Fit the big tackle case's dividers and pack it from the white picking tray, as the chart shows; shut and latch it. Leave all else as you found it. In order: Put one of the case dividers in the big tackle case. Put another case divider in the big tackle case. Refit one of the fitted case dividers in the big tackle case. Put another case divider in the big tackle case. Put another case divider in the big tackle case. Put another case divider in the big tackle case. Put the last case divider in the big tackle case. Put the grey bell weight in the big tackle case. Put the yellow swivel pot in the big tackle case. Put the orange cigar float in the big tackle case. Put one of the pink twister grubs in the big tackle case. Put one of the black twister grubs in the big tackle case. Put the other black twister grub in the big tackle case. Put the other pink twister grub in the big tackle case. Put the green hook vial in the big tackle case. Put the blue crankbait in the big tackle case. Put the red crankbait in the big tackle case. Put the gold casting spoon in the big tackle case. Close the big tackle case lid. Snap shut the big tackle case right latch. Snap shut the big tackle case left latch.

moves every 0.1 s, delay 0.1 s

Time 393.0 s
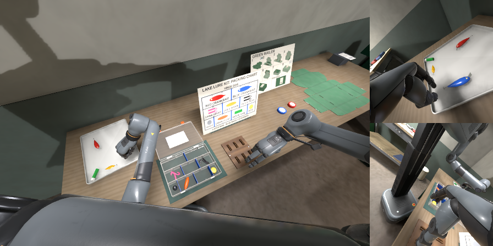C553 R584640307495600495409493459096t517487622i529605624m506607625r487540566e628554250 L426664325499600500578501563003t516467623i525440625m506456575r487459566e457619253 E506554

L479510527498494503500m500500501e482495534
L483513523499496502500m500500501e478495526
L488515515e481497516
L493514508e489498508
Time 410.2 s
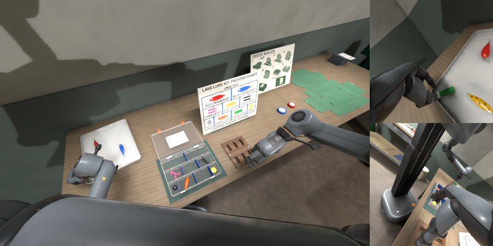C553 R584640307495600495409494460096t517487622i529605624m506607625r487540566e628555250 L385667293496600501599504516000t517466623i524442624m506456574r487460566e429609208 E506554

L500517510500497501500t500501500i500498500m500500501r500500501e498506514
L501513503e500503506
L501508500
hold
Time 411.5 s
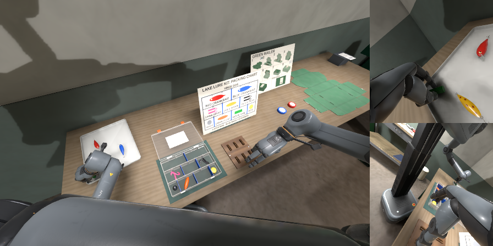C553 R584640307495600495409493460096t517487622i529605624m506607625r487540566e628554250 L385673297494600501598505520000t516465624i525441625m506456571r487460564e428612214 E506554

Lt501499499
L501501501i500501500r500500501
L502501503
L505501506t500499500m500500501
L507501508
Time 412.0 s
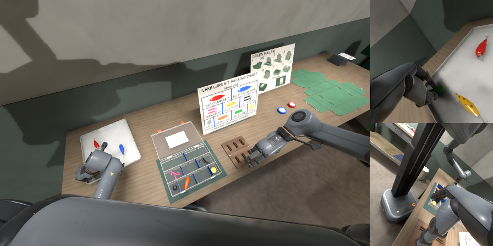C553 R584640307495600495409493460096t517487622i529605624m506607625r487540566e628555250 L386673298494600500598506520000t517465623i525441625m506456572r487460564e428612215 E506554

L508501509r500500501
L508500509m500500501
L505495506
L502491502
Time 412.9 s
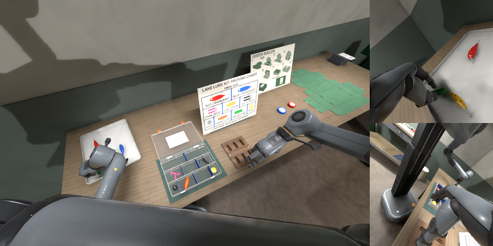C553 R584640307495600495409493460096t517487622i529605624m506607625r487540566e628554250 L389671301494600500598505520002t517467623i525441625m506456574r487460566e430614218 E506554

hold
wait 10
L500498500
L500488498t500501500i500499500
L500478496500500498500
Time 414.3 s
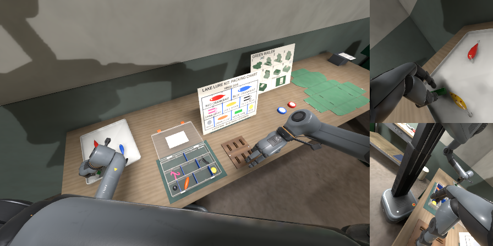C553 R584640307495600495409493460096t517487622i529605624m506607625r487540566e628554250 L389670301494600500598505520002t517467623i525441625m506456575r487460566e430614218 E506554

L501473492500501497500e497495490
L501475487500501497500
L502485485499501497500
L502495487
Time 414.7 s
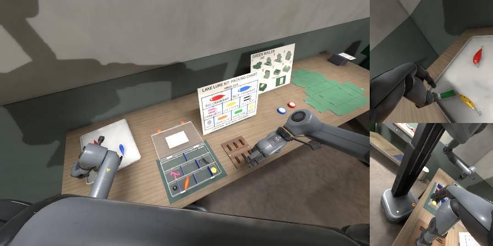C553 R584640307495600495409493460096t517487622i529605624m506607625r487540566e628555250 L390660297498600501598502519003t516468623i525440625m506456575r487460566e429612213 E506554

L501504492500500499500
L500510497
L500511500
L500508501
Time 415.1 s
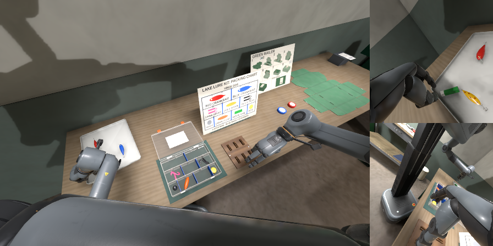C553 R584640307495600495409493460096t517487622i529605624m506607625r487540566e628555250 L390662294500600500598500519003t516468623i525440625m506456575r487460566e430610210 E506554

L500505501
hold
hold
hold
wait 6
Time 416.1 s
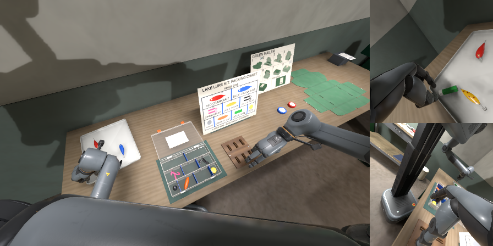C553 R584640307495600495409493460096t517487622i529605624m506607625r487540566e628555250 L390663295500600500598500519003t516468623i525440625m506456575r487460566e431611210 E506554

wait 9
Lt500501500i500498500
Lt500511502i501487503
Lt500526502i503471502
Lt500536500i503464499
Lt500534497i503469496
Lt501522496
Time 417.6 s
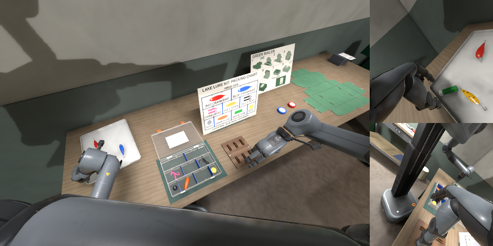C553 R584640307495600495409493460096t517487622i529605624m506607625r487540566e628555250 L390663295500600500598500519040t516491626i527413627m506456575r487460566e431611210 E506554

hold
hold
hold
hold
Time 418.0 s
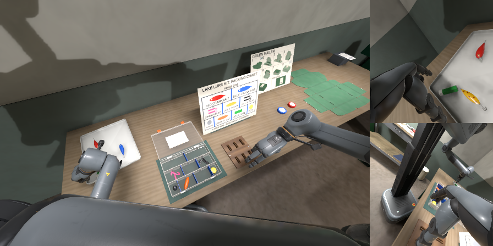C553 R584640307495600495409493460096t517487622i529605624m506607625r487540566e628555250 L390663295500600500598500519070t517513622i529395624m506456575r487460566e431611210 E506554

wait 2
Lt500498501i500502501
Lt499493501i499507501
Lt500489501i499511501
Lt500487501i499512500
Li499511495
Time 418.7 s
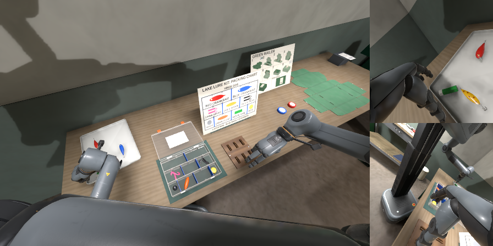C553 R584640307495600495409493460096t517487622i529605624m506607625r487540566e628555250 L390663295500600500598500519058t517505623i528405625m506456575r487460566e431611210 E506554

Li499511489
Li500512485
Lt499499496i499510489
Lt500494492i499509495
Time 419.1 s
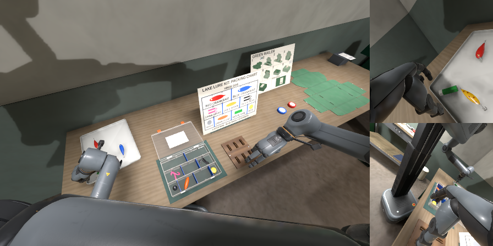C553 R584640307495600495409493460096t517487622i529605624m506607625r487540566e628555250 L390663295500600500598500519042t517497624i527421612m506456575r487460566e431611210 E506554

Lt500488485i500503499
Lt500490486i499504499
Lt500491491
Lt500501501
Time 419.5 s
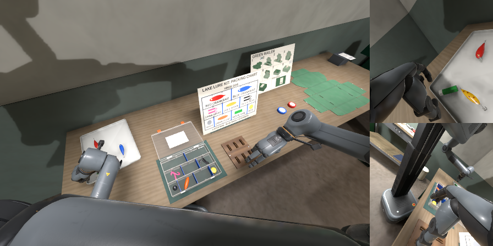C553 R584640307495600495409493460096t517487622i529605624m506607625r487540566e628555250 L390663295500600500598500519026t517485609i526428609m506456575r487460566e431611210 E506554

Lt500500501i500502499m500500498r500500498
Lt500496499i500500501m500500501r500500501
Lt500500499i500501500m500500499r500501500
Lt500499498i500501500m500500499r500500499
Lt500499499i500500499m500500501r500500501
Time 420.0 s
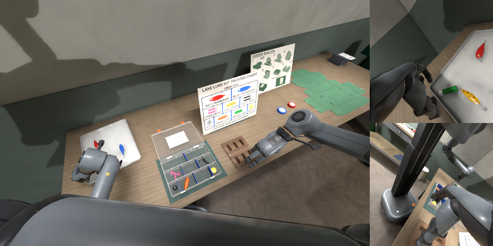C553 R584640307495600495409493460096t517487622i529605624m506607625r487540566e628555250 L390663295500600500598500519023t517482609i526430609m506456574r487460566e431611210 E506554

Lt500496499i500501500m500500499r500499499
Lm500500498r500500498
hold
Li500498501m500500502r500500502
hold
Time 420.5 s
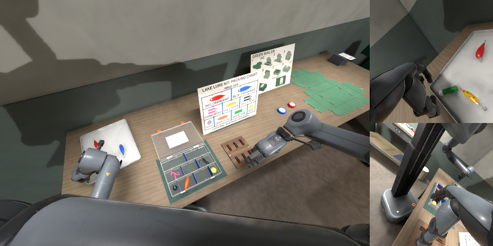C553 R584640307495600495409493460096t517487622i529605624m506607625r487540566e628555250 L390663295500600500598500519019t517479608i526431609m506456572r487460564e431611210 E506554

Lr500500502
hold
hold
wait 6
L499508505500501500500i500501500
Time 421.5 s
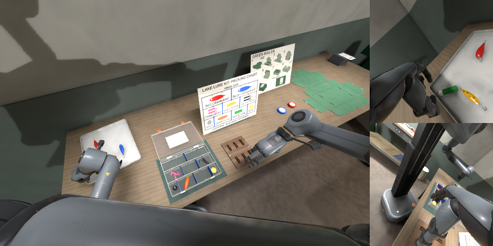C553 R584640307495600495409493460096t517487622i529605624m506607625r487540566e628555250 L390663295500600500598500519020t517479608i526429609m506456575r487460567e431611210 E506554

L498516511500502500500t500498500i500503499m500500499r500500499
L497522513499503500500i500502500m500500501r500500501
L496524513500503499500i500502499m500500499r500500499e493503512
L497523509500502499500i500499500m500500501r500500501e494502509
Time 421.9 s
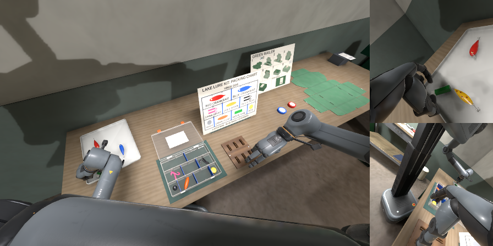C553 R584640307495600495409493460096t517487622i529605624m506607625r487540566e628554250 L389671299500600499599500516017t517477608i526431609m506456575r487460567e430612214 E506554

L499520505i500499500
L500516502
L500511500
L500506500
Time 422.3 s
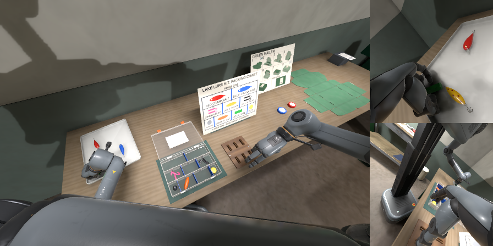C553 R584640307495600495409493460096t517487622i529605624m506607625r487540566e628555250 L389679301501600499599499514017t517476608i526430609m506456575r487460567e428613217 E506554

hold
Lt500501500
hold
L500501500500500500500
Li500500501
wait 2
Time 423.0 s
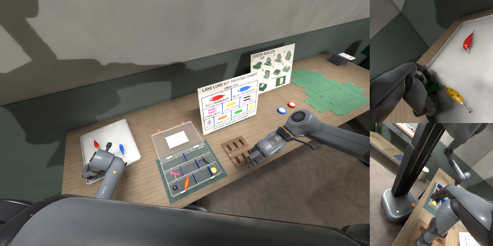C553 R584640307495600495409493459096t517487622i529605624m506607625r487540566e628555250 L389679301500600500599500515017t517477607i526431609m506456575r487460567e428613218 E506554

hold
Li500499501
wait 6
Lt500499500i500501501
Lt500495500i500505500
hold
Li500505500
Lt500498500i500505500
hold
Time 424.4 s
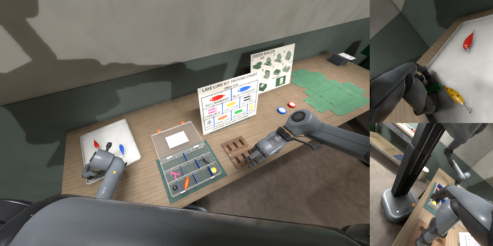C553 R584640307495600495409493460096t517487622i529605624m506607625r487540566e628555250 L389679301500600500599500515011t517473607i526436609m506456575r487460567e429613217 E506554

Lt500498500i500505500
Lt500497500i500504500
Lt500501500i500500501
Lt500499499i500501499m500500499r500500499
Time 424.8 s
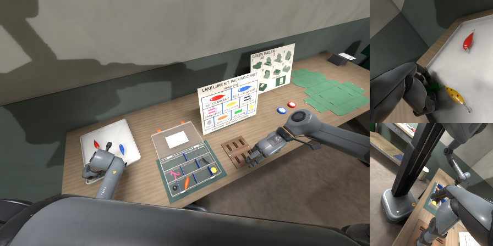C553 R584640307495600495409493460096t517487622i529605624m506607625r487540566e628555250 L389679301500600500599500514006t517471607i525440609m506456575r487460567e429613218 E506554

Lt501498499i500502498m500500497r500500497
hold
Lt501497499i500503499m500500497r500500497
Lt500497500m500500497r500500497
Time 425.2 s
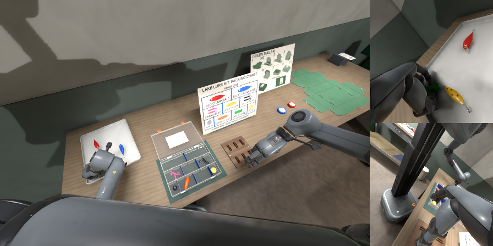C553 R584640307495600495409493460096t517487622i529605624m506607625r487540566e628555250 L389679301500600500599500514006t518471607i525441608m506456573r487460565e429613217 E506554

Lm500500497r500500497
Li500504499m500500497r500500497
hold
Lt500497499m500500497r500499498
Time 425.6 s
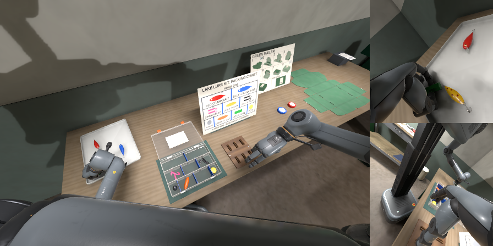C553 R584640307495600495409493460096t517487622i529605624m506607625r487540566e628555250 L389679301500600500599500514005t517470607i525441608m506456569r487460561e429613217 E506554

hold
hold
Lm500499498r500499498
hold
hold
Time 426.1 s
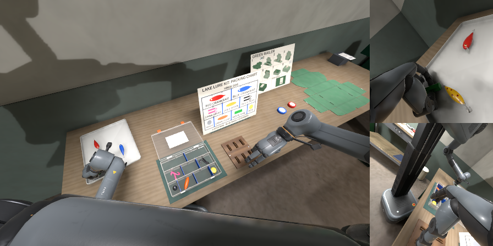C553 R584640307495600495409493460096t517487622i529605624m506607625r487540566e628555250 L389679301500600500599500514005t517470607i525441608m506455566r487458558e429613217 E506554

hold
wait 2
L500488499
L501475499500501500500
L504463500500505500500e495495490
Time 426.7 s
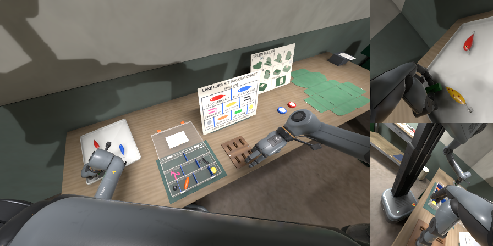C553 R584640307495600495409493460096t517487622i529605624m506607625r487540566e628555250 L389676300500600500599500514006t517470607i525441608m506455565r487458558e429613217 E506554

L511458499500509500500e493493486
L527464498500512500500e498492483
L542476498500514500500e503492483
L551489498500516500500e505493484
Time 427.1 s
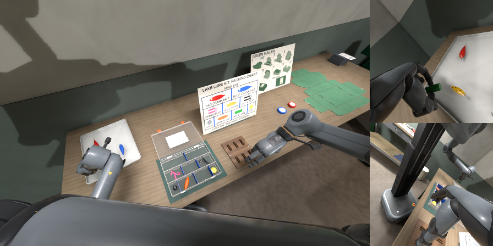C553 R585640307495600495409493460096t517487622i529605624m506607625r487540566e628554250 L397660300500600500600500500006t517470607i525441608m506455565r487458558e427610211 E506554

L555497498500516500500e505494486
L556501498500516500500e504495490
L556501497500516500500e503496492
L556501497500516499500e503498495
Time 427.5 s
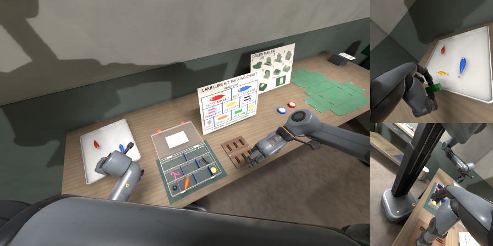C553 R584640307495600495409493459096t517487622i529605624m506607625r487540566e628554250 L421659299500600500597500476006t517470607i525441608m506455565r487458558e429608205 E506554

L555501497500516499500e502499498
L556501498500516499500e503501502
L556501498500516500500e504503505
L555501498500516500500e505505507
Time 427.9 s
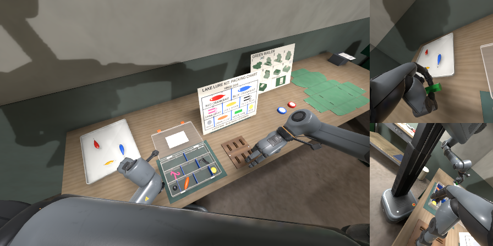C553 R584640307495600495409493459096t517487622i529605624m506607625r487540566e628554250 L445659298500600500589500454006t517470607i525441608m506455565r487458558e430607204 E506554

L555501498500516499500e506507509
L555501497499516499500e509508510
L556501497499516499500e511508512
L556500498500516499500e505510520
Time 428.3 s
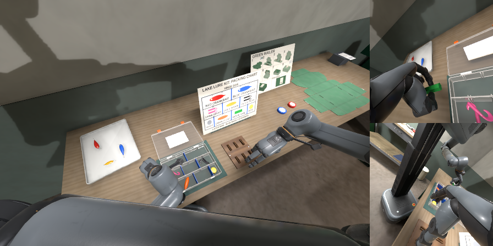C553 R584640307495600495409493459096t517487622i529605624m506607625r487540566e628555250 L469659297499600499575500434006t517470607i525441608m506455565r487458558e433610208 E506554

L555500498500516499500e503512526
L555501498500516499500e509512525
L555501497500516499500e517510520
L555501497500516500500e521508518
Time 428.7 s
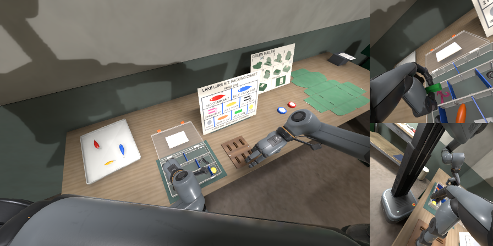C553 R584640307495600495409494460096t517487622i529605624m506607625r487540566e628554250 L493659296500600500558500418006t517470607i525441608m506455565r487458558e437615217 E506554

L554501497500516500500e523506518
L549501498499514499500e522505516
L543502499499512499500e520503514
L533506499500508499500e517502511
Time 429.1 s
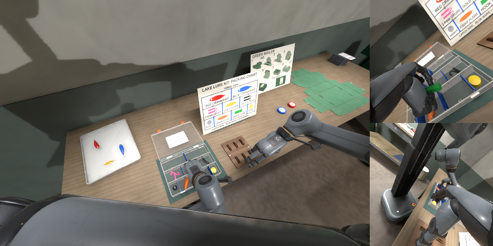C553 R584640307495600495409493459096t517487622i529605624m506607625r487540566e627554250 L515660295499600500539500408006t517470607i525441608m506455565r487458558e446618225 E506554

L524510499
L512511499
L504510500
L500509500
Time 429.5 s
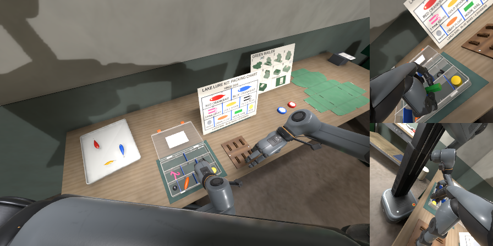C553 R584640307495600495409493459096t517487622i529605624m506607625r487540566e627554250 L524664294500600500534500406006t517470607i525441608m506455565r487458558e452618229 E506554

L499507500
hold
hold
hold
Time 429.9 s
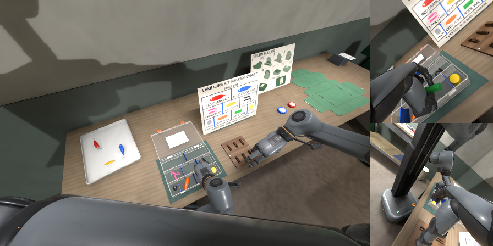C553 R584640307495600495409493460096t517487622i529605624m506607625r487540566e628554250 L524666295500600500534500406006t517470607i525441608m506455565r487458558e452618229 E506554

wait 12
Lt502497499
hold
hold
hold
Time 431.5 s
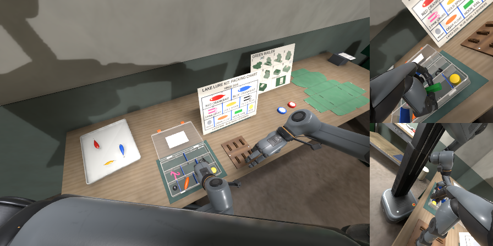C553 R584640307495600495409493460096t517487622i529605624m506607625r487540566e628554250 L523666295500600500534500406006t518470607i525441608m506455565r487458558e452618229 E506554

hold
hold
L499504502
L499507503i500503499
L499506502t500499500i500501500
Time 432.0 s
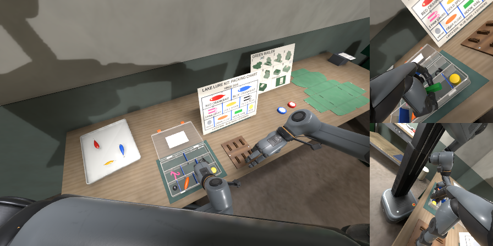C553 R584640307495600495409493460096t517487622i529605624m506607625r487540566e628554250 L523667295500600500534500406006t518470607i525441608m506455565r487458558e452618229 E506554

L499502501t500501500i500499500
Lt500502500i500499500
Lt500502500i500498500
Lt500503500i500498500
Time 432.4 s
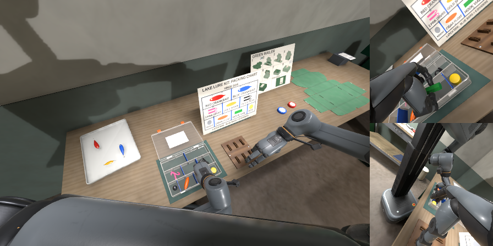C553 R584640307495600495409493460096t517487622i529605624m506607625r487540566e628554250 L523668295500600500534500406008t518472608i525440609m506455565r487458558e452619229 E506554

Lt500505500i501493500m500500502r500501502
Lt500503500m500501505r500501505
Lt500501500m500501507r500502506
Li500498500m500501506r500501506
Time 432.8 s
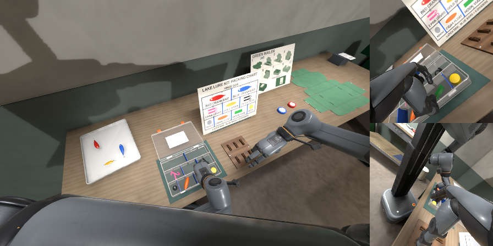C553 R584640307495600495409493460096t517487622i529605624m506607625r487540566e628554250 L523668295500600500534500406015t518476608i526433609m506456568r487459561e452618229 E506554

Lm500500505
Lr500500503
hold
hold
hold
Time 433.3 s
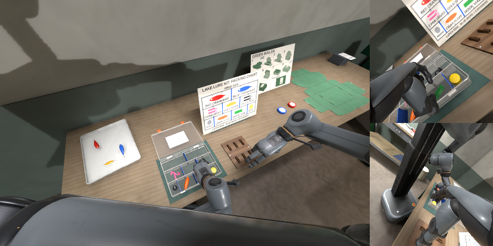C553 R584640307495600495409493460096t517487622i529605624m506607625r487540566e628554250 L523668295500600500534500406015t518476608i526432609m506456575r487460567e452619229 E506554

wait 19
L500494500
L499487500
L496478501
L489473504499501500500t499502500i500497500
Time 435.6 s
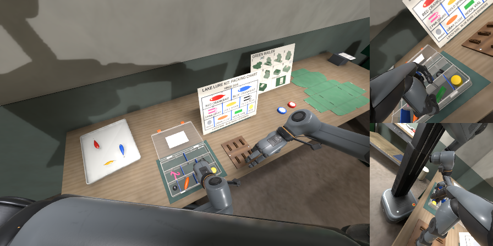C553 R584640307495600495409493460096t517487622i529605624m506607625r487540566e628554250 L523664296500600500534500406015t518476608i526432609m506456575r487460567e452618229 E506554

L475476510498503500500t500503500i501496500
L462483515497506499500t500503500e470500500
L453492518495510498500e457500507
L450497520493513498500e453498510
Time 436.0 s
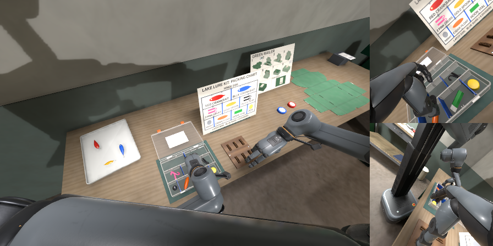C553 R584640307495600495409493460096t517487622i529605624m506607625r487540566e627555250 L511656300501600496528496404020t517479608i526429609m506456575r487460567e445619228 E506554

L449500521492515499500e456494508
L450500521492515500500e459491507
L451500520494515500500e461489507
L452499520495515500500e461487507
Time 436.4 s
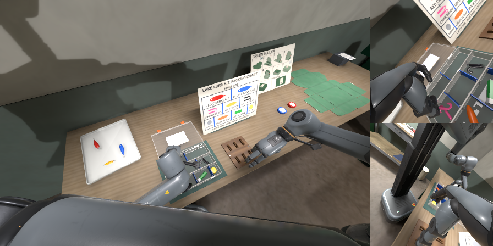C553 R585640307495600495409493460096t517487622i529605624m506607625r487540566e628555250 L489656309501599484506484401020t517479608i526428609m506456575r487460567e426616231 E506554

L451500519496515500500e462485508
L450500520497515500500e462482508
L450500519498515501500e463479507
L451500519499514501500e465476506
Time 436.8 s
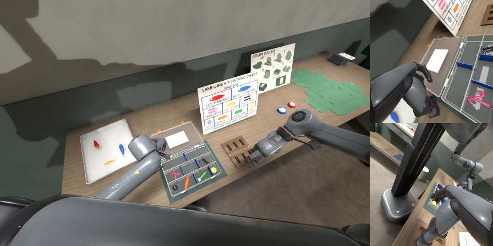C553 R584640307495600495409493460096t517487622i529605624m506607625r487540566e628554250 L468655317497598479484479404020t517479608i526428609m506456575r487460567e409610234 E506554

L451501519500514500500
L451500519502515499500
L450500518503515499500
L450501517504515498500
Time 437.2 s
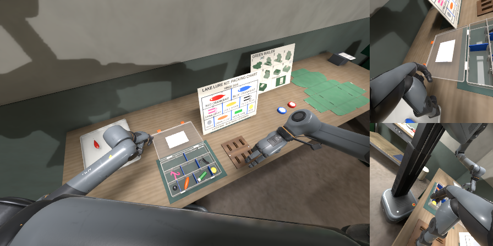C553 R584640307495600495409493460096t517487622i529605624m506607625r487540566e628554250 L446656325493598482463480409020t517479608i526428609m506456575r487460567e395599236 E506554

L451501518505515497500
L450501518505515497500
L451500517506515496500
L451501517506514495500
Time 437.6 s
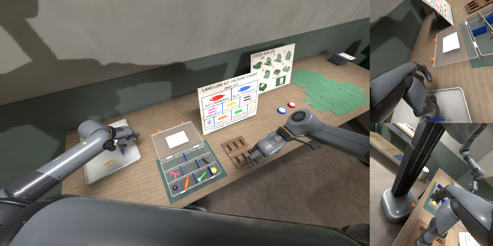C553 R584640307495600495409493460096t517487622i529605624m506607625r487540566e628554250 L425656333493599490443488419021t517479608i526428609m506456575r487460567e384585238 E506554

L456502516506513495500e492485510
L462502514505511496500e498496510
L471505511503507497500
L479509508501504498500
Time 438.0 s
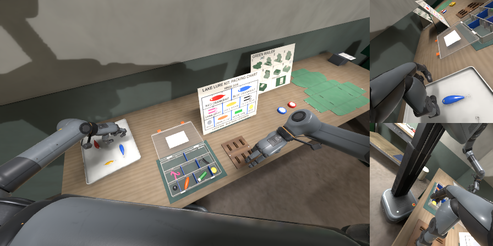C553 R585640307495600495409493460096t517487622i529605624m506607625r487540566e628555250 L407657340499600499429499429021t517479608i526428609m506456575r487460567e380578242 E506554

L489512504
L497513501
L500511500
L500507500
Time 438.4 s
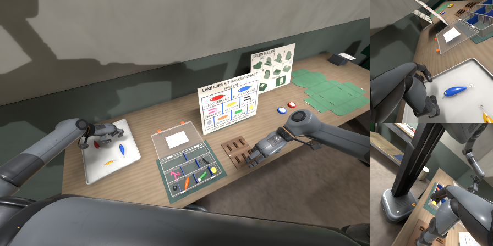C553 R584640307495600495409493460096t517487622i529605624m506607625r487540566e628554250 L402662342501600499428500431021t517479608i526428609m506456575r487460567e381581245 E506554

L501504499
hold
hold
hold
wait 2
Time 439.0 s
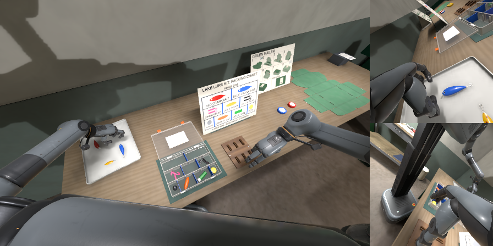C553 R584640307495600495409493460096t517487622i529605624m506607625r487540566e628554250 L403663341500600499428500431021t517479608i526428609m506456575r487460567e382582245 E506554

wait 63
L503508496t500498500i500502500
L507516491i500502499r500500499
L510522488i500501500r500499500
L510524489t500498500i500502500
